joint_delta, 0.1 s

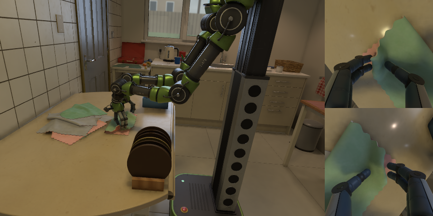R joints -14 22 71 10 -77 148, 574 -110 809, -26 -26 -93, -66 -66 37, 36, tips 0 -27 145, 12 26 146, -12 26 147. L joints -16 22 70 9 -77 150, 572 93 808, -26 26 -93, 66 -66 -37, 25, tips 0 21 144, 12 -22 145, -12 -21 146. Torso joints 656. Base. Camera 305 1119 1342, 3 -93 -36, -100 -6 6

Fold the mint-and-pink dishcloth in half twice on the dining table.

R500500500500499500501t500500500i500500500m500500500 L500500500500500500510t500506502i500496501m500496501
